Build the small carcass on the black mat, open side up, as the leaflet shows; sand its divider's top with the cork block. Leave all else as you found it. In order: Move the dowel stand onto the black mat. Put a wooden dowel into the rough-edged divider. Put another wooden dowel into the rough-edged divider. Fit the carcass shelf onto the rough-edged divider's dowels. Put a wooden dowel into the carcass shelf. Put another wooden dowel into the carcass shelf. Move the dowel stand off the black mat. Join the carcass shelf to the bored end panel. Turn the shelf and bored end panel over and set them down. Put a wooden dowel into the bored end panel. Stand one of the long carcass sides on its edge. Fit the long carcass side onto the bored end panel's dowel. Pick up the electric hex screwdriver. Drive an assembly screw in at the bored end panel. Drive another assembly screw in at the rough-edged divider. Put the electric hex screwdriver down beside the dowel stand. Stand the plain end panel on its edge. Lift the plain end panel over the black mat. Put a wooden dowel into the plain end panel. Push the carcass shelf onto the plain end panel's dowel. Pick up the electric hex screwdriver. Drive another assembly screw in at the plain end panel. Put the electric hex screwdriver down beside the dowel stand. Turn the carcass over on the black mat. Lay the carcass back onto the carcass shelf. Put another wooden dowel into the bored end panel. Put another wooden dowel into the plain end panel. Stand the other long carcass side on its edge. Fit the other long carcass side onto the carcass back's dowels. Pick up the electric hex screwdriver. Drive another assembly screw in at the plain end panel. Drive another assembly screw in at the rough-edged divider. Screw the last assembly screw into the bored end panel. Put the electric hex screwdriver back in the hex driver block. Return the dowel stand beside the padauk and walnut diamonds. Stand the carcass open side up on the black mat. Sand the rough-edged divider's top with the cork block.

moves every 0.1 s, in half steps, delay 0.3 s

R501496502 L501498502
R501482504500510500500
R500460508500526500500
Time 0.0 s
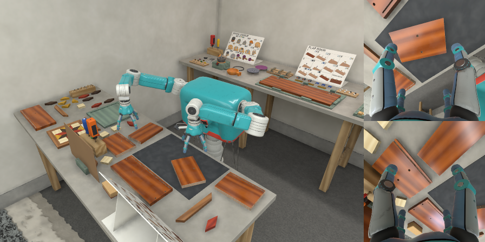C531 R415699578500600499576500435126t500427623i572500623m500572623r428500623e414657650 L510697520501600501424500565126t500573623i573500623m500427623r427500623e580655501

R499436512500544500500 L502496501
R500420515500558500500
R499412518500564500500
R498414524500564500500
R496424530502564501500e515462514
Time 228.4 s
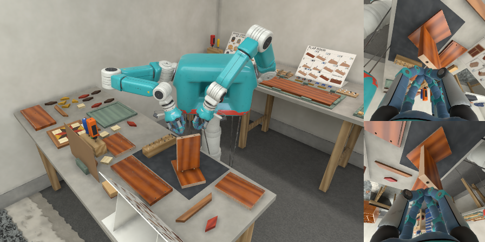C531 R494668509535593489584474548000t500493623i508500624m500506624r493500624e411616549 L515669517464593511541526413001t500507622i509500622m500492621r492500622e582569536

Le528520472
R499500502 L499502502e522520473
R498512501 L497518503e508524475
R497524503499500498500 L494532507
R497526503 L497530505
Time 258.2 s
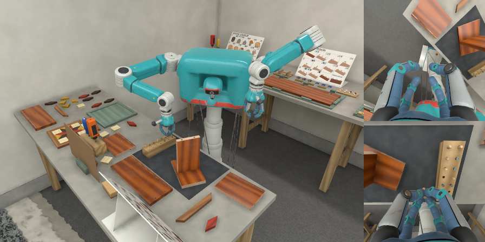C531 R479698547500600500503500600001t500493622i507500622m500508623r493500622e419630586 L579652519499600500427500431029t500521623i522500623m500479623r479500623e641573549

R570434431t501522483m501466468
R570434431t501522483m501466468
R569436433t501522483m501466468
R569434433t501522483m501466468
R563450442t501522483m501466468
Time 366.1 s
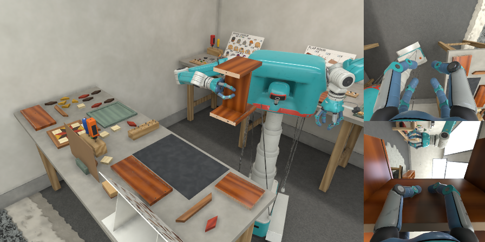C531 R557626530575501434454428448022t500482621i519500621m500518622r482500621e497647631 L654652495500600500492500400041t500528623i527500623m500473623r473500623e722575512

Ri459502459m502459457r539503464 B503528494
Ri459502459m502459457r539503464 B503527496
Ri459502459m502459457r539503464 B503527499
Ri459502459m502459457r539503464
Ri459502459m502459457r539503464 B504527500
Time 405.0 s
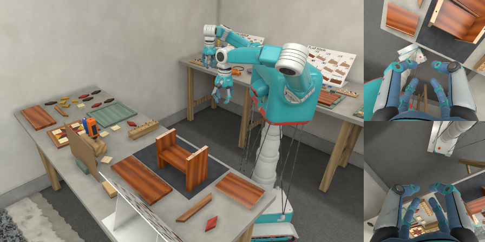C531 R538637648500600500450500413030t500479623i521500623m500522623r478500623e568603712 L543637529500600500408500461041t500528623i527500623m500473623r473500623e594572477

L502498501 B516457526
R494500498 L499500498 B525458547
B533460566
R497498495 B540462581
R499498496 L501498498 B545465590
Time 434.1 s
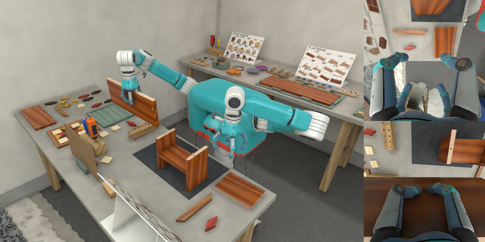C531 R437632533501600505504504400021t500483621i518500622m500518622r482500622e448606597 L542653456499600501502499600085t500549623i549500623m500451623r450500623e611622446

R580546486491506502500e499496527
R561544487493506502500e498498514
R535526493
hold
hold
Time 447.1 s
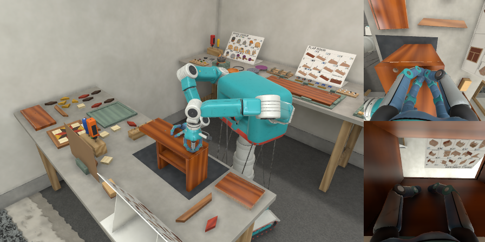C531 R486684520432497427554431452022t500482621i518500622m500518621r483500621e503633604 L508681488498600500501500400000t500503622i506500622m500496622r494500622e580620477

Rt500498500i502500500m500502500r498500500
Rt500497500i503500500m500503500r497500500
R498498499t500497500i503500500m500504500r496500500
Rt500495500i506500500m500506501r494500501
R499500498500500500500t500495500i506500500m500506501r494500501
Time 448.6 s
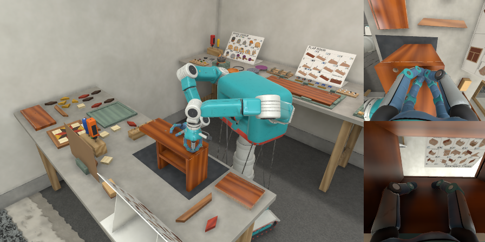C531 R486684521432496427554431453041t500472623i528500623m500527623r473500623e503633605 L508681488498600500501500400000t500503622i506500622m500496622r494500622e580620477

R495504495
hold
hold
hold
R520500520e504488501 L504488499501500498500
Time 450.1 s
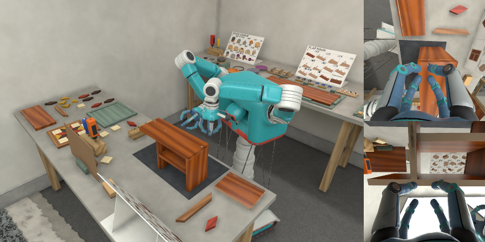C531 R499679553432530433534432435042t500472623i528500623m500527623r473500623e500610633 L531658498498600500502500400025t500520623i520500623m500481623r480500623e603607475

R479454579534508457500 L512492503501500498500
R480452577534508457500e503514598 L502496501
R477452587539508452500e483538580
R475452595543506447500
R477450597545506448500
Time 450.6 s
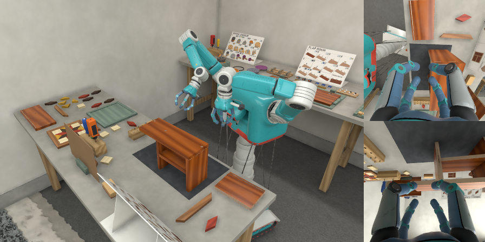C531 R493666578451575456503451413042t500472623i528500623m500527623r473500623e506601670 L541652502499600500502500400029t500521623i522500623m500479623r478500623e609606475

R480454592542506451500
R482460576535506460500
R485472556526504470500
R493486527516502486500
R500496508
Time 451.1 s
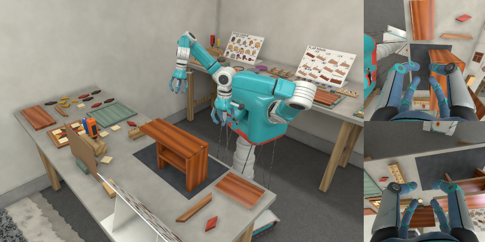C531 R488654603491599491483489402042t500472623i528500623m500527623r473500623e504607679 L541652502500600500502500400029t500521623i522500623m500479623r478500623e609606475

hold
hold
hold
hold
R501496502 L500500500
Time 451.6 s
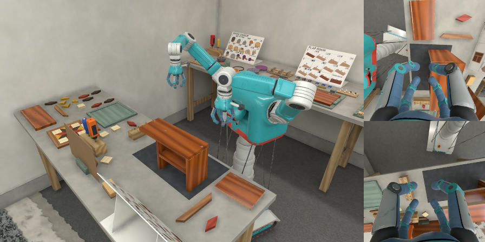C531 R487652609500600500481500402042t500472623i528500623m500527623r473500623e503607678 L541652502500600500502500400029t500521623i522500623m500479623r478500623e609606475

R503496503
hold
R502498501
hold
hold
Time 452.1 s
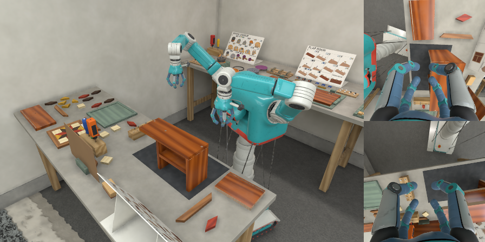C531 R487652609500600501481501402042t500472623i528500623m500527623r473500623e503607678 L541652502500600500501500400029t500521623i522500623m500479623r478500623e608606475

B501500504
B504500512
B508500524
B512501536
R501498498 L502498499 B515502545
B518503552
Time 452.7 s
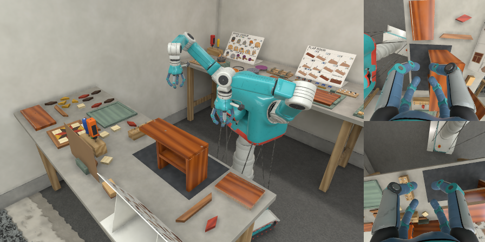C531 R485652606500600500483500401042t500472623i528500623m500527623r473500623e499607675 L541652500500600500504500400029t500521623i522500623m500479623r478500623e610606474

R501498498 B521505556
L501498498 B523507558
B524508557
R501498498 B526511554
B527513556
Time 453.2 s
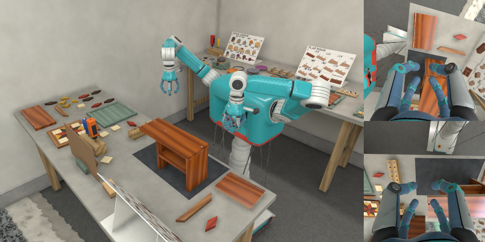C531 R477652577500600500505500400042t500472623i528500623m500527623r473500623e474607645 L555652487500600500525500403029t500521623i522500623m500479623r478500623e630606477

B527515558
B527516558
B526519554
B525521549
B524523544
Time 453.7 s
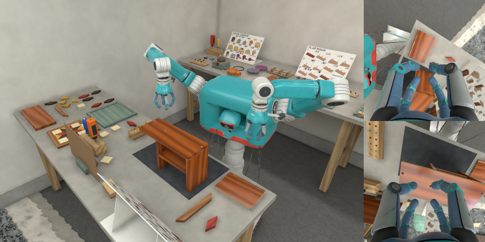C531 R475652536500600501534501406042t500472623i528500623m500527623r473500623e451607599 L575652472500600500552500415029t500521623i522500623m500479623r478500623e649606484

B523525537
B522527530
R499498502 B520528521
B517529513
B512530503
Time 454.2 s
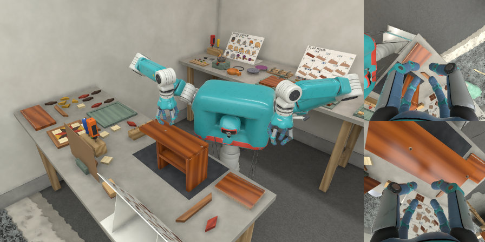C531 R482652502500600500556501417042t500472623i528500623m500527623r473500623e444607560 L595652465500600499572500430029t500521623i522500623m500479623r478500623e663606494

B508531491
hold
L499496502
hold
hold
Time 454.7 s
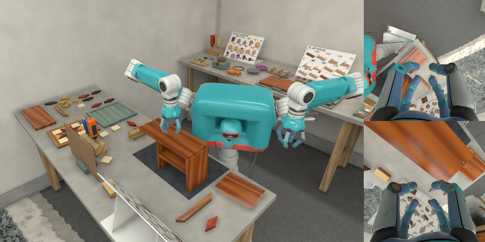C531 R485652490500600501562501422042t500472623i528500623m500527623r473500623e442607549 L601652461500600500577500436029t500521623i522500623m500479623r478500623e665606494

hold
hold
L499498502
hold
hold
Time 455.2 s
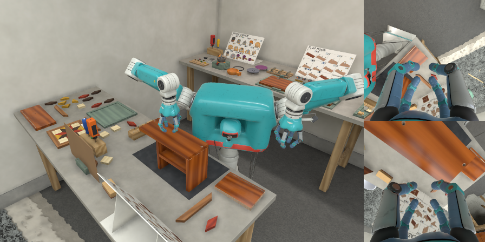C531 R483652492500600500560500420042t500472623i528500623m500527623r473500623e442607551 L599652460500600500575500434029t500521623i522500623m500479623r478500623e664606493

hold
R473500518t500492500i508500499m500508500r491500500 B500500500
R443504535t500488500i512500499m500512500r487500500
R420506554501498502500i511500500
R401506561m500507500
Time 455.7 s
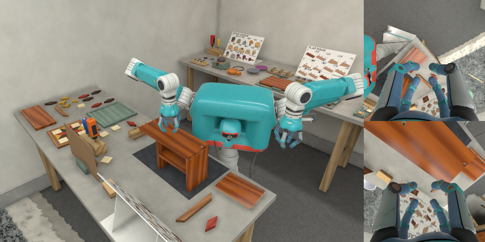C531 R483652492500600500560501420042t500472623i528500623m500527623r473500623e441608553 L599652460500600500575500434029t500521623i522500623m500479623r478500623e664606493

R395508562503500503500e456542582 L499500498
R396508566e464544582
R398508566503498503500e470550577
R397508564e476552570
R397508562e483548566 L499496502
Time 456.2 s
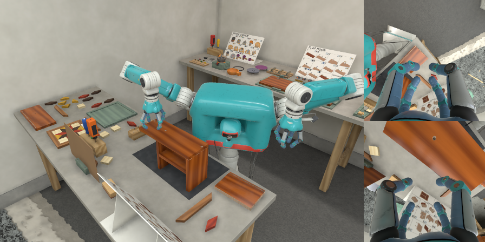C531 R458655507498600502561503421065t500460623i539500623m500539623r460500623e429619573 L599652461500600500575500434029t500521623i522500623m500479623r478500623e664606493

R404508560503500503500
R428506545
R453502529
R466500518501498502500 L502498501
R468502519 L502498501
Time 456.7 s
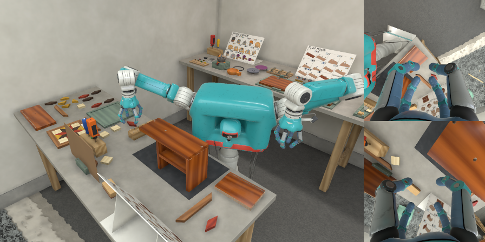C531 R430658524497600504561505421066t500460623i539500623m500539623r460500623e424632589 L599652461500600500575500434029t500521623i522500623m500479623r478500623e664606493

R468502521
R467500522499500502500
R463500523
R460502525e506504518
R456504528502500501500e507498520
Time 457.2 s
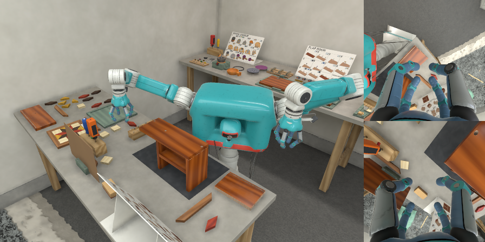C531 R420659530496600504562506422066t500460623i539500623m500539623r460500623e424635594 L599652461500600500575500434029t500521623i522500623m500479623r478500623e664606493

R451504531
R441504536501500502500
R423508548501498502500
R408514561
R402520567499496498500
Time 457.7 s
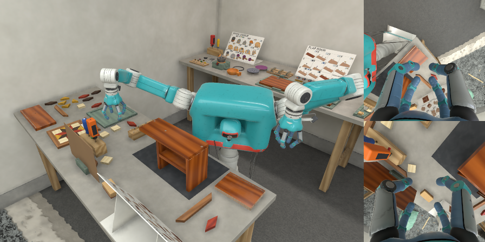C531 R408660537495600505562507422066t500460623i539500623m500539623r460500623e425636599 L599652461500600500575500434029t500521623i522500623m500479623r478500623e664606493

R401524569495494497500
R404528568493492496500
R407530565495494495500
R422524554497494495500
R444516539497494497500
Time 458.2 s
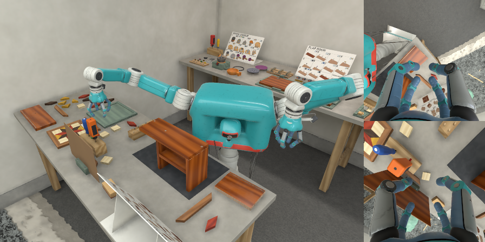C531 R383666553497600503565504424066t500460623i539500623m500539623r460500623e427638604 L599652461500600500575500434029t500521623i522500623m500479623r478500623e664606493

R474508520
R494500507499500502500
R500498500
hold
R501502498t500501500i498500500m500498500r502500500
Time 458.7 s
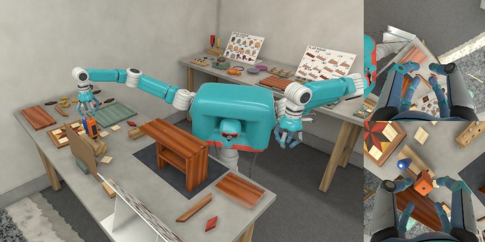C531 R367671564501600500568500427066t500460623i539500623m500539623r460500623e426638602 L599652461500600500575500434029t500521623i522500623m500479623r478500623e664606493

R500514494t500505499i492500498m500492499r508500499
R501528490500498500500t500501500i498500500m500499500r501500500
R499542487t500501500r500500501
R499552487r498500501
R500562494e500512508
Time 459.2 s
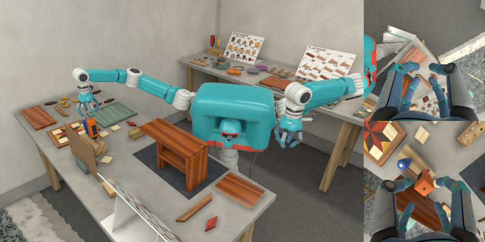C531 R367673563500600500568500427060t500463623i536500623m500536622r464500623e426638602 L599652461500600500575500434029t500521623i522500623m500479623r478500623e664606493

R500566500i501500500
R500568500
R501564502t500501500i499500499m500499500r501500499
R499550502t500508499i486500497m500487498r514500497
R499536502t500503500i498500500m500497500r503500500
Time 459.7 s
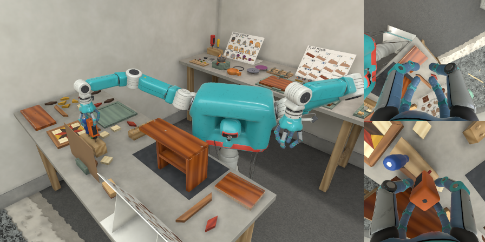C531 R367690561500600500569500428062t500462623i537500623m500538623r462500623e426640603 L599652461500600500575500434029t500521623i522500623m500479623r478500623e664606493

R500524500t500510498i486500497m500485497r515500497
R502512501t500498501i504500501m500504501r496500501
R501506502500498500500m500504501
R499506502i507500502
Ri504500501
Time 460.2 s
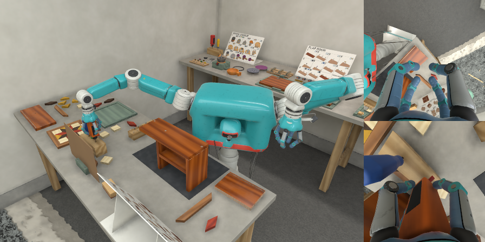C531 R367701561500600500569500428045t500470622i529500622m500528622r472500622e425640603 L599652461500600500575500434029t500521623i522500623m500479623r478500623e664606493

hold
hold
hold
hold
hold
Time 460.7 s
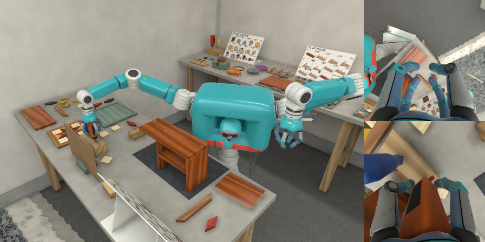C531 R367701560500600500570500428055t500465623i535500623m500534623r466500623e425640603 L599652461500600500575500434029t500521623i522500623m500479623r478500623e664606493

hold
R499502502t500505500i495500500m500496500r504500500
R499500502m500495500
Rt500505500i495500500r504500500
Rt500505500i495500500m500495500r504500500
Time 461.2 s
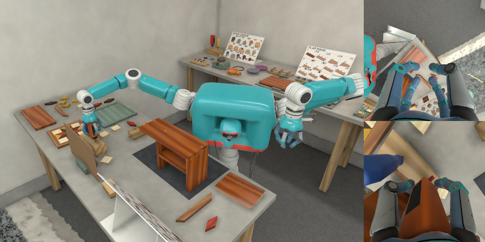C531 R367701560500600500570500428055t500466623i535500623m500534623r466500623e426640603 L599652461500600500575500434029t500521623i522500623m500479623r478500623e664606493

Rt500505500i495500500m500495500r504500500
Rt500505500i495500500r504500500
R499500502t500500499i500500499m500495500r504500500
Ri500500499m500495500r504500500
Rm500501500r504500500
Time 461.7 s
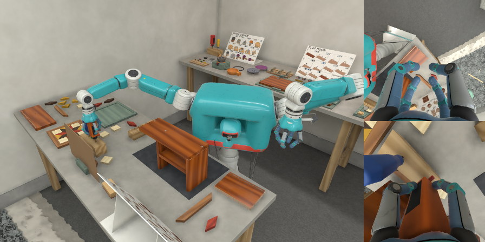C531 R367701561500600500570500428041t500472624i529500624m500527623r472500623e426640603 L599652461500600500575500434029t500521623i522500623m500479623r478500623e664606493

Rm500501500r504500500
Rm500498499r501500500
Rt500514495i479500492m500477490r520500491
Rt500527486i462500477m500461475r536500475
Rt500535477i454500463m500454460r544500460
